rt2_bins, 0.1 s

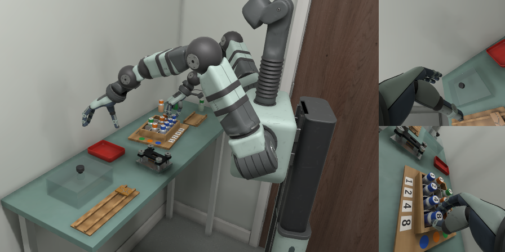R 412 -505 80, 1 1 -100, 84 55 1, 17, tips 13 24 104, 20 53 105, 6 54 105, -8 36 47. L 561 28 271, 0 0 -100, -100 0 0, 81, tips 13 10 103, 18 -89 104, 3 -89 105, -11 -90 102. Base. Camera 160 1061 825, 10 -89 -45, -99 -15 8

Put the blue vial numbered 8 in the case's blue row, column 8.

0 128 129 127 128 128 128 250 128 128 128 128 128 128 128 128 128 128 128 128 128 128 128 128 128 128 0 128 128 128 128 128 128 128 128 128 128 128 128 128 128 128
